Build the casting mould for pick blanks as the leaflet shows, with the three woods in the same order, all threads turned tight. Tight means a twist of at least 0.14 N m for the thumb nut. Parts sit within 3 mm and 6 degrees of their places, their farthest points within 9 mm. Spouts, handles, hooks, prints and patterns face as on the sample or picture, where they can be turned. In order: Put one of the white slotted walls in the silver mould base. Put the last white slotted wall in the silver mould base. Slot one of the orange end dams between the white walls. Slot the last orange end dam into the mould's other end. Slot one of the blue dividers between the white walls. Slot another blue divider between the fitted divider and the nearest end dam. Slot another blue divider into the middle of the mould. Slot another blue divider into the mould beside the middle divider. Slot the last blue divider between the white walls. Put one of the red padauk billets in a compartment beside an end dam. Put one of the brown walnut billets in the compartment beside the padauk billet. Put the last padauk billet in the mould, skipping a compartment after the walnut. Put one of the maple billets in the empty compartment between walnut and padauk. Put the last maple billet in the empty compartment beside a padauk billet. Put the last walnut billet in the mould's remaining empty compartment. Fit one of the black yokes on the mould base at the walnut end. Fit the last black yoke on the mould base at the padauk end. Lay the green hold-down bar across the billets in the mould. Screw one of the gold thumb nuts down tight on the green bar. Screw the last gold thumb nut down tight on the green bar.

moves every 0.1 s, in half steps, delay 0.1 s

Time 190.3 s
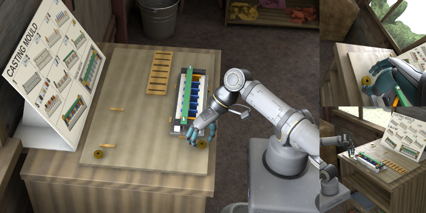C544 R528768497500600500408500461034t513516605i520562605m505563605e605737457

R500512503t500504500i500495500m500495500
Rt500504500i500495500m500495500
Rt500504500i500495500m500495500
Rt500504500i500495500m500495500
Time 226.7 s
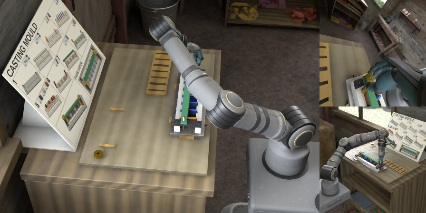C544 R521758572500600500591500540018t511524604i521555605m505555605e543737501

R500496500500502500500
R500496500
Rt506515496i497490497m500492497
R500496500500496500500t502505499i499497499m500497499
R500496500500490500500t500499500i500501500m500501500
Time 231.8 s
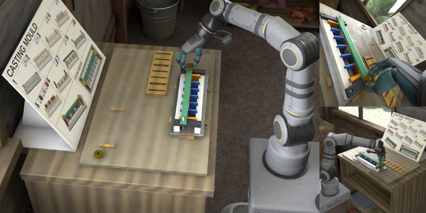C544 R521758573500600500402500478019t508524603i521555604m506556604e593705522

R498498501501588502500t510520494
R498498501501544502500
hold
hold
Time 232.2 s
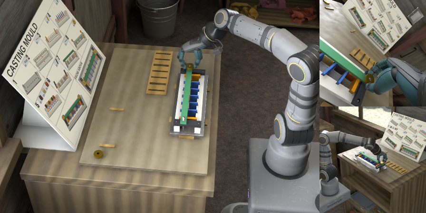C544 R521757573500600500403500526018t509524604i520555605m505555605e595704507

Rt509520493
R497500500500508500500
R497500500499546498500
R497498500499580498500e486510438
R497498500502574499500t510520493i498491497
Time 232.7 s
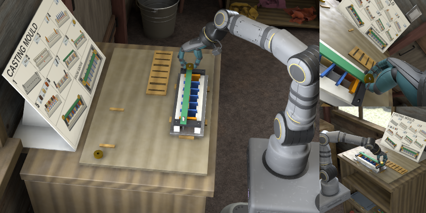C544 R521757573500600499406500534018t509524604i520555605m505554604e595704506

hold
Rt514520493
hold
R498500497500502500500
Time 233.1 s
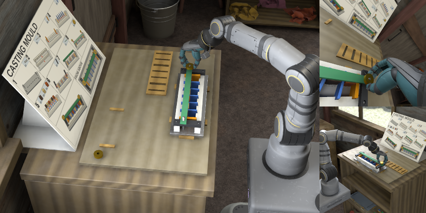C544 R521757573500600500421500561017t506525603i520555605m505554604e592706498

Rt516520493i498490497
hold
R496500498500500500500t512515495i498492497m500495498
R496500498500496500500t504505499i499497499m500498499
R496500498500490500500t500499500i500501500m500501500
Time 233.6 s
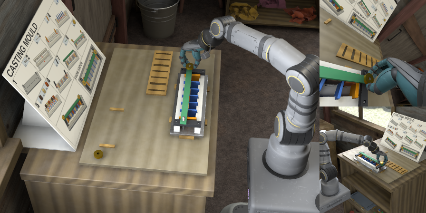C544 R521757573500600500421500562017t507525603i520555605m505554604e592706498

Rt500499500i500501500m500502500
Rt501499500i500502500m500502500
Rt501498500i500503500m500502500
R499500498499492498500t502494500i500506500m500506500
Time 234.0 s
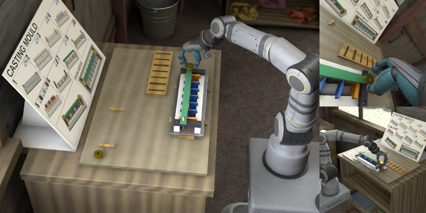C544 R521757573500600500419500558021t505522603i520557605m505556604e593706499

R500500500499454498500t506492501m500507501
R500500500499412498500t506494501
R500500503498382501500
R498500504498380501500t502500500m501501500
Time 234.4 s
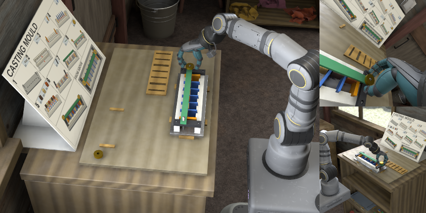C544 R521757572501600500407501537034t510515604i520562605m505563605e595704505

R500500503500416503500
R498502501501458502500i500501500
R500500500t501500500
hold
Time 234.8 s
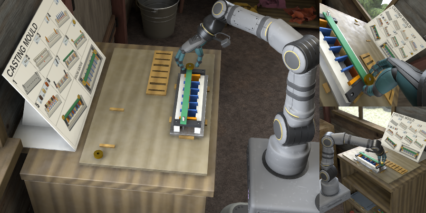C544 R521757573500600500402500482035t512515604i520563605m506564605e593704518

hold
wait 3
R500500500499494498500t500505500i500495500m500494500
R500502500499488498500t500511500i500490500m500489500
Rt500511500i500489500m500489500
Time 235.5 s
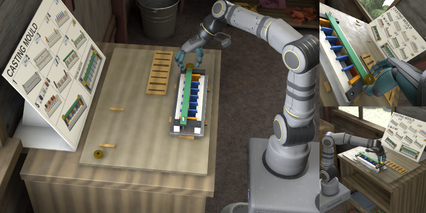C544 R521757573500600500402500481034t513516604i520563605m506562605e593704519

Rt500502500i499499500m500499499
Rt501509497i499498499m499496497
R498500501500506500500t502519493i498493497m499491495
R497500500500544500500t502524491i498489497m499488495
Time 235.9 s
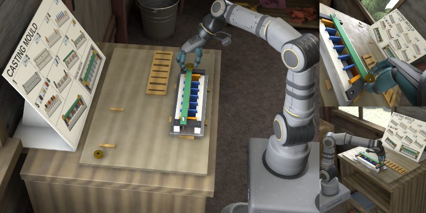C544 R521758573500600500403500477022t513522604i520557605m505557605e593704520

R497498500500588500500t502522492
R497498500500618500500t502524492i499489497m500487496e509502396
R500498503501622502500t505524491
R499500506503586500500t509524491i498491497m500486495
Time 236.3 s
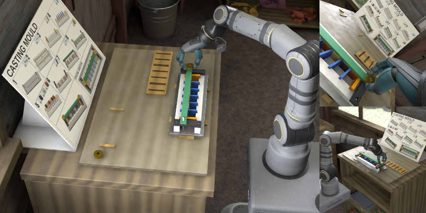C544 R521758572501600499402501518018t508524604i520554604m505556605e595704510

hold
R497500500500512500500
Rt513523491i498490496
R499498498500502500500
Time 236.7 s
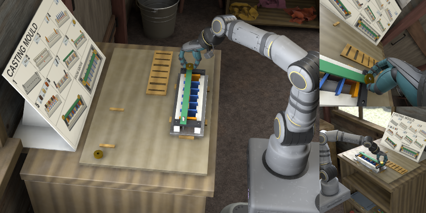C544 R521758573500600500415500553017t506525603i521554605m507555605e594705501

hold
Rt514523491
R497498500500504500500
R497498500500524500500t515523491i497489497
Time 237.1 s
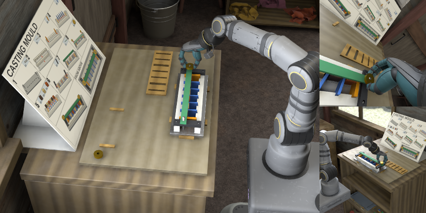C544 R521758573500600500415500553016t506525603i521554604m507555605e594705501

R497498500500542500500
R499500498500540500500t516524490m498487494
hold
Rt517524490
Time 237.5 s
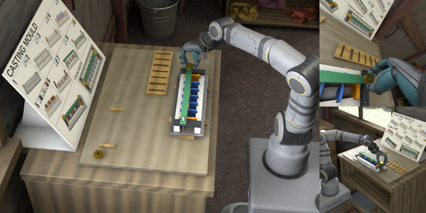C544 R521758573500600500427500569017t507525603i520555605m506554605e593706498

hold
R496500498m499489495
R496500498499504498500
R495498496499524498500
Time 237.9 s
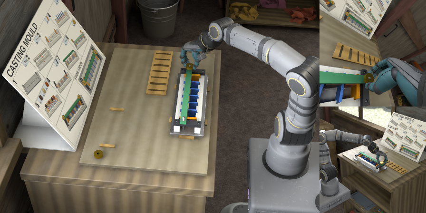C544 R522758573500600500428500570017t510525604i520555605m505554604e592706497

R495500496500542500500i497487495m500490496e472512469
R495500496500540500500
hold
hold
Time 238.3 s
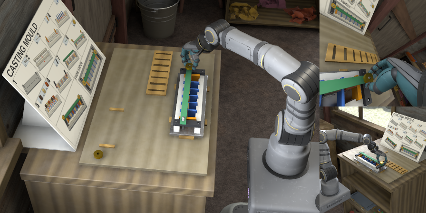C544 R522758573500600500443500582015t510526604i519557605m505551603e589708493

Rt512522490i499484494m500498499
Rt507519492i499480494m500496499
Rt505517494i499481495
R497498500500496500500t502508497i499492498m500499499
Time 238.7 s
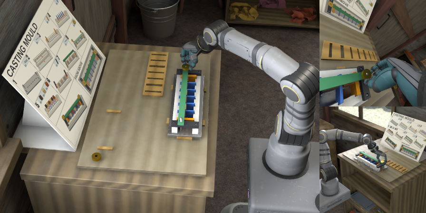C544 R521758573500600500445500583008t518530603i520558605m505543601e588708493

R496498498500490500500t500500499i499500500m500502501
R498500497499488498500t500499500i499501500m500504501
R499500498t500499500i499502500m500504501
Rt501498500i499502499m500504500
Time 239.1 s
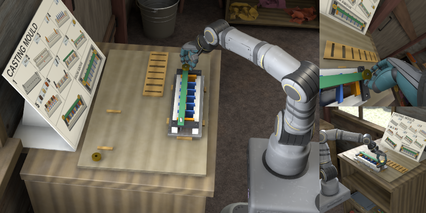C544 R521758573500600500441500580012t517528603i519561606m505545601e589707493

R498500501500498500500t501496499i499503499m500504500
R498498501500468500500t498490501i500507500m500512503
R500498500500426500500t497490501i501506500m500513503
R501500502498390501500t496492501i501502500m500511503
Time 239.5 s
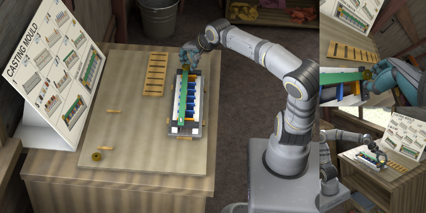C544 R521757572501600500432500573026t516522603i519566605m505554603e590707495

R500502503498376501500i501498500m500506502
R498504504500402500500i501496500m500503501
R498502501501444502500i501495500m501502500
Ri500494500
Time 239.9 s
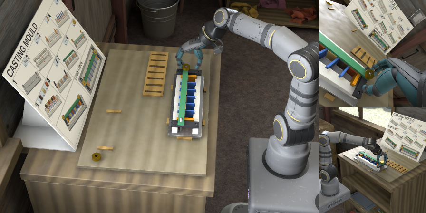C544 R521758573500600500401500517037t513516604i520568605m505562605e595704509

Ri500493500
hold
Ri500492499
hold
Ri500491499m500500501
hold
Ri500491499
Ri500490499
hold
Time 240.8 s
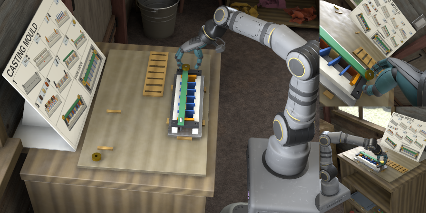C544 R521757573499600500401499513037t513516604i520567606m506564606e595704511

Ri500490499
Ri500493499m500498500
R496500495500496497500t499506501i500498500m500492500
R486500491500490497500t499511501i500499500m500488500
R483500490500490497500t500511500m500499499
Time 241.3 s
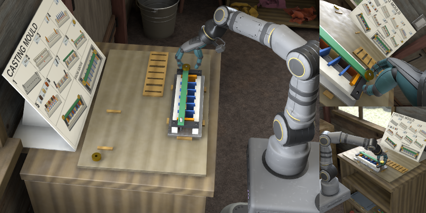C544 R521757573499600500401500512034t513517604i520566606m506561606e595704511

R488500491t500501499i500497499m500498498
Rt501506497i500493499m500495497
Rt503517493i499489498m499489496
R498500501502524499500t502512496i499494499m500492497
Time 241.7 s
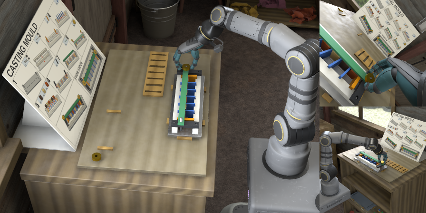C544 R519758571501600500400501508024t512523604i520562605m505558605e595704513

R497500500502556499500t501509498i500497500m500492498e501502452
R497498500502584499500t501511497i500497500m500490498
R498498501500596500500t502514496i500495499m499489497
R500500503501574502500t504517494m499487495
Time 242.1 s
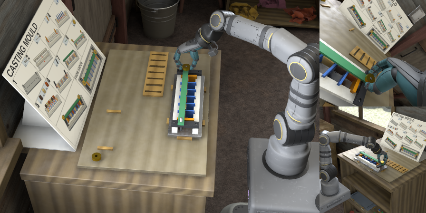C544 R518758571501600500406501534021t511524604i520557605m506558606e595704507

R500500500501542502500t505520493i499493498m499487495
Rt506522492i498492498m500488495
Rt507522492i498491498
Rt508523491i498489497m500485494
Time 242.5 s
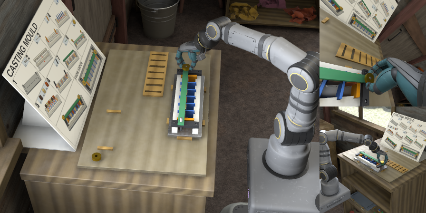C544 R519758572500600500423500563018t509526603i520557604m505555605e594705500

hold
R497500500500516500500
R497500500500538500500
R497500500500542500500
R499500498500528500500t510524490e482508479
